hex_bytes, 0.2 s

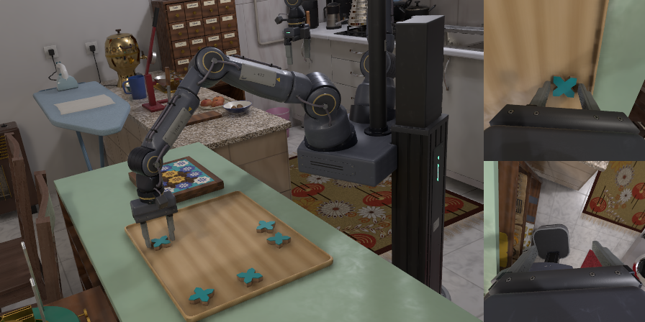R 181 377 1986, 0 100 0, 64 0 77, 110. L -292 668 1195, 0 100 0, -92 0 -39, 55. Base. Camera 694, -4 36 93, 99 11 0

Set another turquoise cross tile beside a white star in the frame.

80080080080080080000080080080080080080089C800800800
